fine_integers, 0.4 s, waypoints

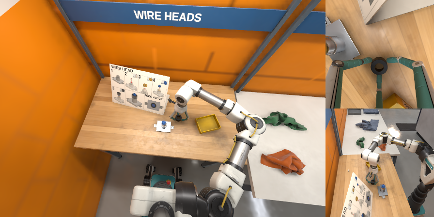R 526 -78 20, 0 0 -100, 55 -84 0, 49, tips 0 -31 199, 25 14 199, -30 15 200. Base. Head 5 62. Camera 127 -1 905, 46 4 -89, 9 -100 0
52581,-7809,2012,30091,8994,-58,4890,0,-3084,19869,2473,1405,19873,-2957,1524,19952,0,0,0,853,10831

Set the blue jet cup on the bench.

51052,-5692,10295,30117,9008,-65,5294,0,-3322,19970,2869,1678,19975,-2866,1591,19954,10,-7,0,851,10831
